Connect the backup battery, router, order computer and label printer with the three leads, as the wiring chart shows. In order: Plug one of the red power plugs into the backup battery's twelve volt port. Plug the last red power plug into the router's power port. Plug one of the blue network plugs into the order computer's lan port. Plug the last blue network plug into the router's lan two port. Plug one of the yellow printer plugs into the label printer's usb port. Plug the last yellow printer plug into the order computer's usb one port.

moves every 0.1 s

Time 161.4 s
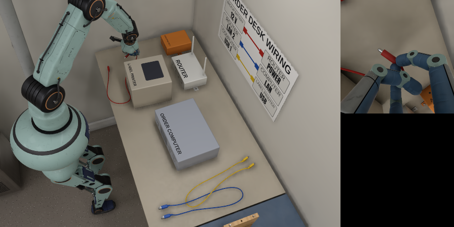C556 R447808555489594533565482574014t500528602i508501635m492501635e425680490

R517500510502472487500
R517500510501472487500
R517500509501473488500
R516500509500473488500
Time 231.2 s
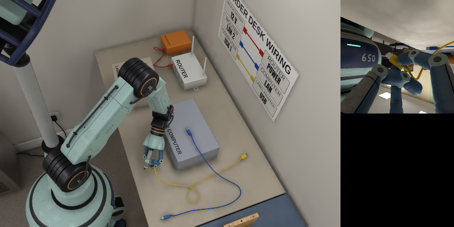C556 R477815390474560425577467446018t500528602i511503636m490503636e475695413

R497523504501499503500
R498512502501499501500
R499505501
hold
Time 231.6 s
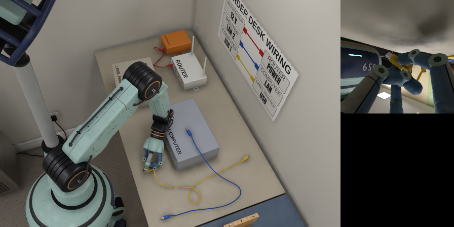C556 R476822391472560425579470447018t500528602i511503636m490503636e477701416

hold
hold
Rt500500499i507505499m493505499
Ri510508504m490508504
Rt500500501i512509506m488509506
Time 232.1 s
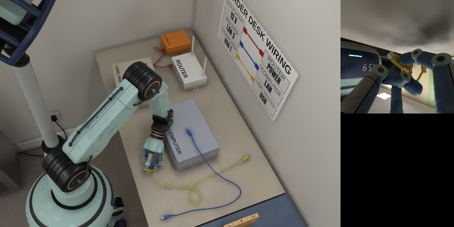C556 R476822391473560425579470447025t500528601i515507636m486507636e477701416

Ri514509506m486509506
Ri505504504m495503504
Ri498500503m501500503
Rt500499498i495498503m505498503
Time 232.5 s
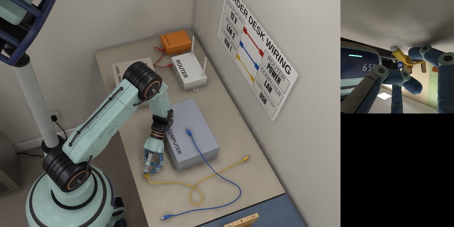C556 R476822391473560425579470447040t500528602i525514643m476513643e477701416

Ri496498503m503499503
Ri499500502
hold
Ri500500501m500500501
hold
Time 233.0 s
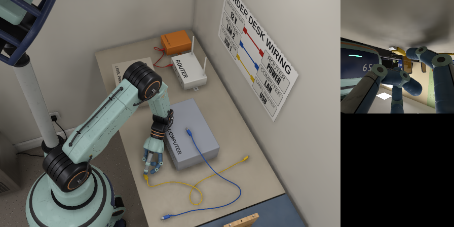C556 R476822391473560425579470447036t500528601i522512647m478512647e477701416

Rt500501501
Rt500501502
R501500504501499500500
R503499509504496502500
R505497514511490510500
R506496515517484518500
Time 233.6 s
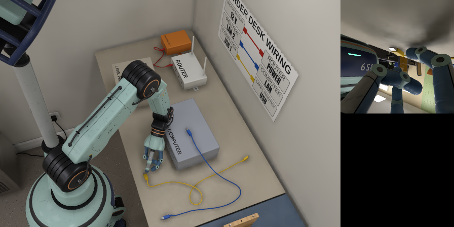C556 R477821395474564428584479451036t500529602i522512647m478512647e476699416

R505495510519481521500
R503493505520479522500
R502492500520478522500
R503490496520478522500
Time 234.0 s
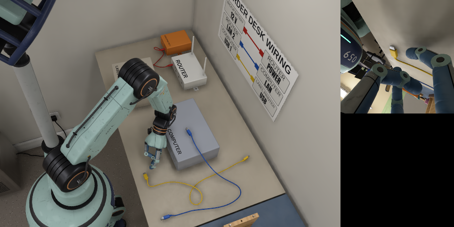C556 R479819398472575440596519479036t500528602i522512647m478512647e475691410

R505489491521478521500
R507488486522478519500
R511487476523479516500
R515486466522482513500
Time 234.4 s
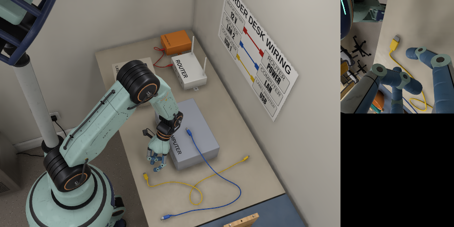C556 R482814392467584457587545521036t500529602i522512647m478512647e476681397

R521488455520488509500
R525490446518495506500
R526493442513501502500
R527495442509505498500
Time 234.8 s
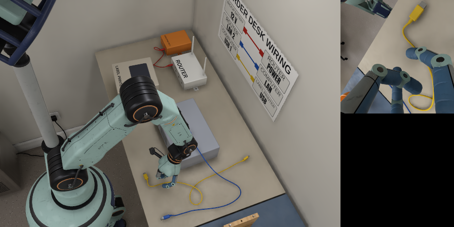C556 R491810373462589475579545541036t500528602i522512647m478512647e480674375

R527497441506507496500
R526499443503508495500
R522500454501508495500
R516500468500506496500
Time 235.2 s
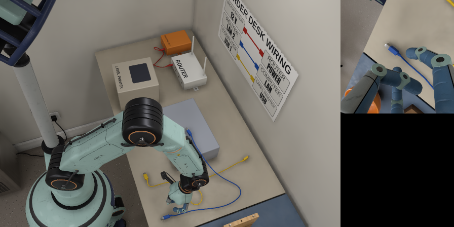C556 R503808346466593488587536534036t500529602i522512647m478512647e482674357

R508500484
hold
R500500500
hold
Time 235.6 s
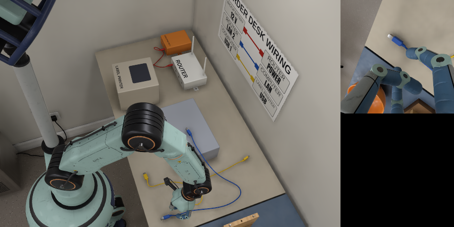C556 R505808342468594489588534532036t500529602i522512647m478512647e483674355

R500501500t500489511i499500491m501500491
R502507499500500499500t500463527i501501489m499501489
R503513499500501498500t500453526i501501489m499501489
R502515499t500465514i501501493m499501493
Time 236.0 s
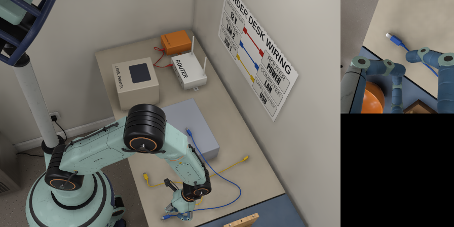C556 R506811342469594489589533532019t500496627i521512636m479512636e484676354

R501514499500500500500t500482505i500500497m500500497
R500512499500499501500t500492502
R500510500t500497501
Rt500498501
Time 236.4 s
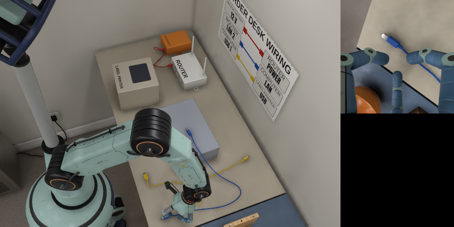C556 R506817342468594488588534532032t500477632i521512633m479512633e488680354

R500502500
hold
hold
Rt500508502
